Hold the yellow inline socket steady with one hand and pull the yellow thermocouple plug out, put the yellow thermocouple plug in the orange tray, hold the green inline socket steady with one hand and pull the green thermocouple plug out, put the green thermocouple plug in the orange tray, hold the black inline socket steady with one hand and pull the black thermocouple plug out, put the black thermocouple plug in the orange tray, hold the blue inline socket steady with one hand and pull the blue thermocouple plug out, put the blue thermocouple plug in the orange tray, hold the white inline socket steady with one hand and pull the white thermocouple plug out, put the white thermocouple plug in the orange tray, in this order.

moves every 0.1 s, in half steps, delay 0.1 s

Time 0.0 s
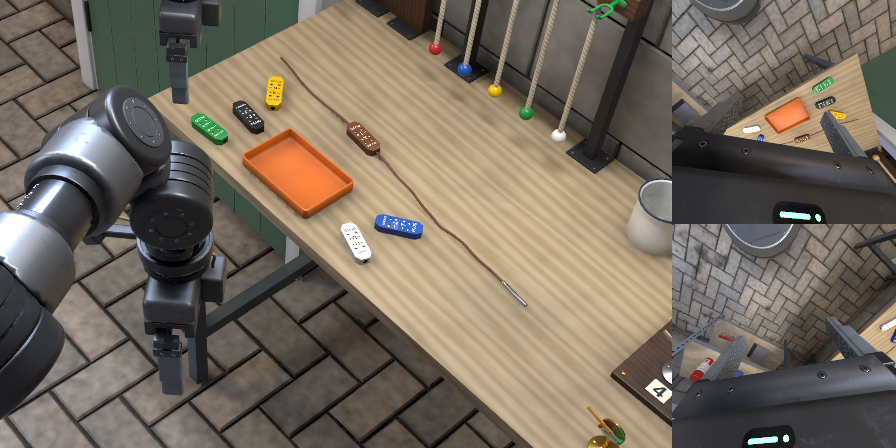C548 R476724409500600500505500600110e449644352 L467730521500600500504500600110e407642535

hold
R500504500 L500504500
R500518500e500518500 L500518500e500518500
R500536500e500536500 L500536500e500536500
R500552500e502550500 L500552500e500550500
R500556500e504552498 L500556500e502552502
R500554500e504550498 L500554500e502550502
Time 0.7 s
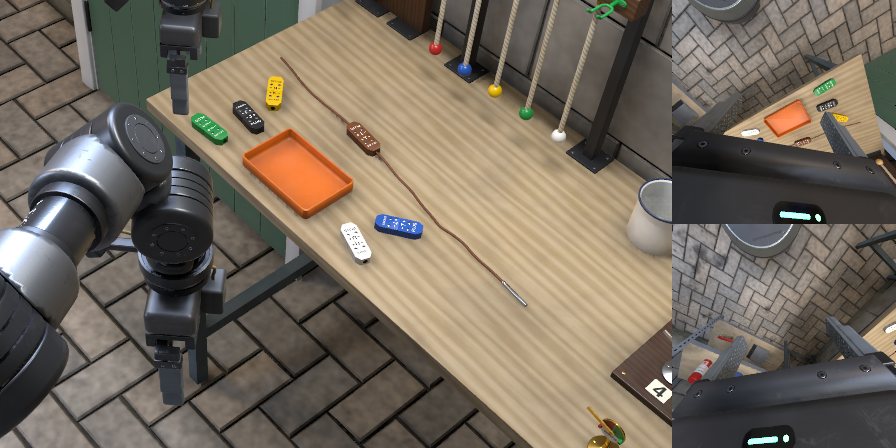C548 R476730409500600500505500600110e449650352 L467736521500600500504500600110e408648535

R500550498e502548498 L500548498e502548502
R500544498e500544500 L500544498e500546500
R498542500e498544500 L500542498e500546500
R500536500e496542500 L498536500e496542498
R500522500e494530501 L500522500e494530496
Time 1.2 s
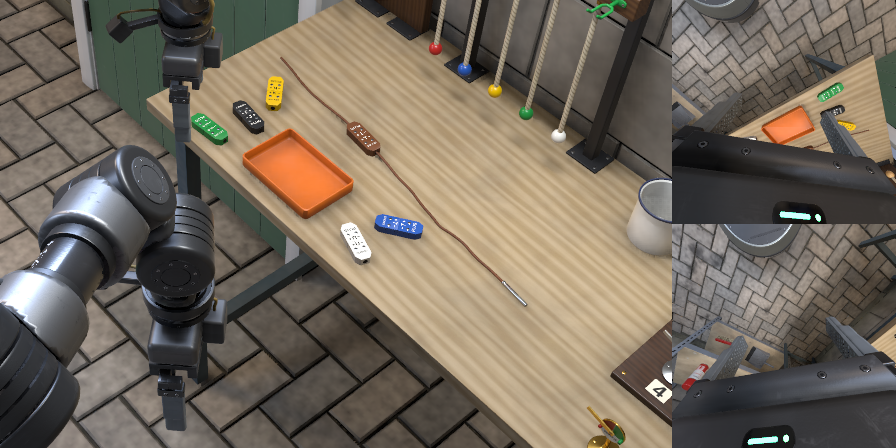C548 R476743409500600500505500600110e449663352 L467749521500600500504500600110e408661535

hold
L500500500
hold
hold
hold
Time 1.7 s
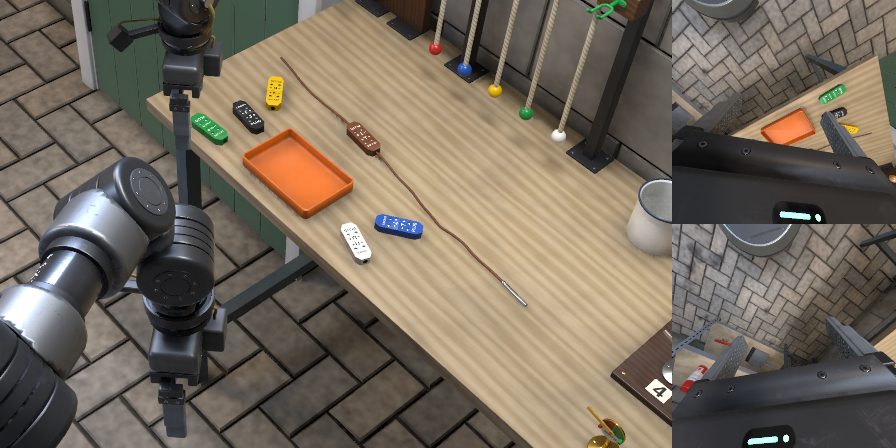C548 R476745409500600500505500600110e449665352 L467751521500600500504500600110e407663535

R501504508504510502460e500500496 L507506515500512500460
R505506516510520503460e503502492 L513512531500524500460
R508506523514530503460e511510487 L522520546500536500460
R512508527516532505460e519520484 L526524552500540500460
R512508527518534505460 L527524556500542500463
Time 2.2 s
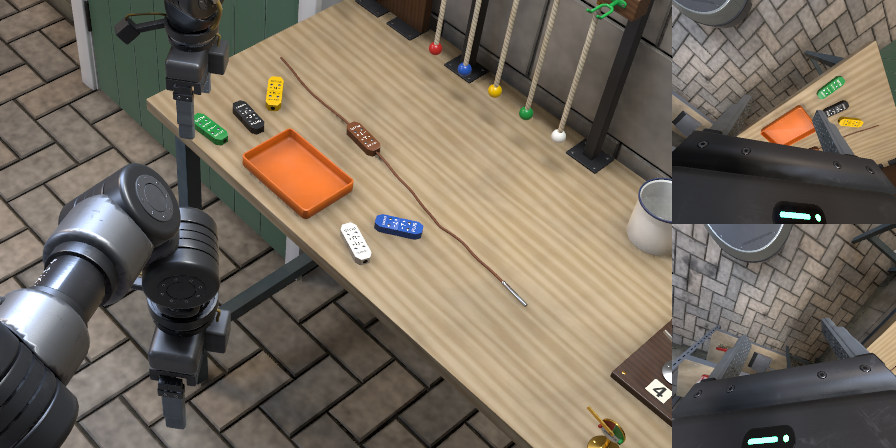C548 R477746412499600506518494598085e450666350 L470753527500600500521500598071e410665535

R512508529518534505460 L525524556500542500500
R511506531518536505471 L525522556502544498500
R511506533518538505500 L525522556502544498500
R511508531519538508500 L525524556500542500500
R513508531519538508500 L525524556500542500500
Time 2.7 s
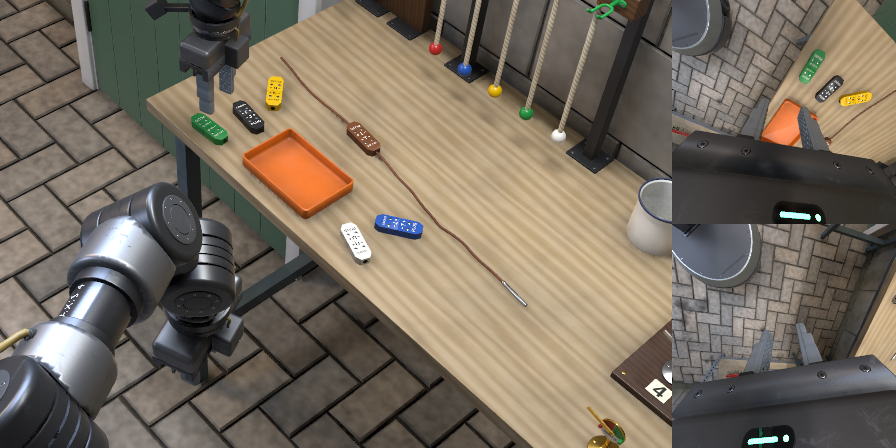C548 R480747419498598521546483587034e456674346 L476759540500600500554500584041e417668535

R513510531519538508500 L525524556502544500500
R513508533519538508500 L527522556502544498500
R511506533519538510500 L525522556500542498500
R513506531519538510500 L525522556500542498500
R515506533519538512500 L525524556500544500500
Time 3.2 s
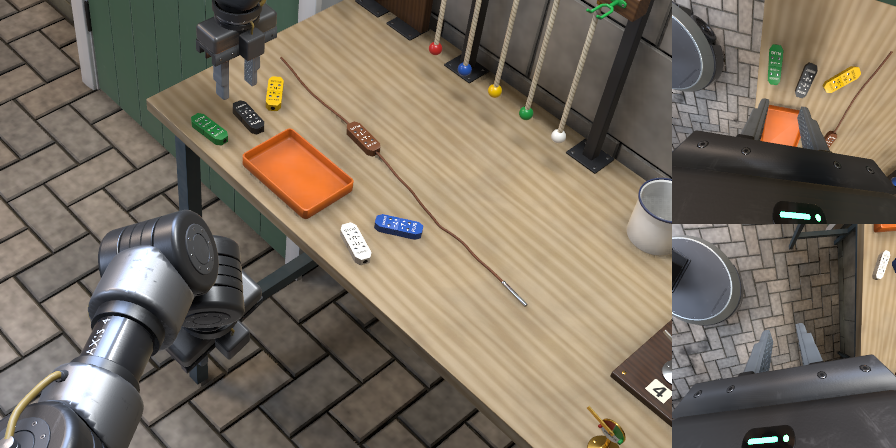C548 R482749426500594535570475567034e460680343 L482764552500600500577500563041e423671534

R515508531519536512500 L525524556502544500500
R515506531519536512500 L525524556502542500500
R513508531521536512500 L527522558500542498500
R513506531521536512500 L527522556500542498500
R513508531519536514500 L525524556500542498500
